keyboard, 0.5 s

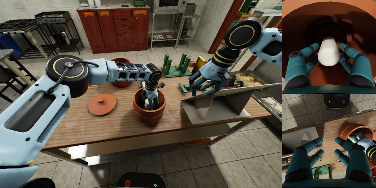R 245 313 298, -10 99 1, -99 -10 6, 29, tips 19 -23 131, 19 23 131, -19 23 131, -19 -22 131. L 49 498 374, 0 100 0, 47 0 -88, 48, tips 19 32 130, 19 -32 131, -19 -32 131, -19 32 131. Base. Camera 611, 0 74 67, 100 0 0

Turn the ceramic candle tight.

L> q57 x10 thumb 0 -6 0 index 0 5 0 middle 0 5 0 ring 0 -6 0
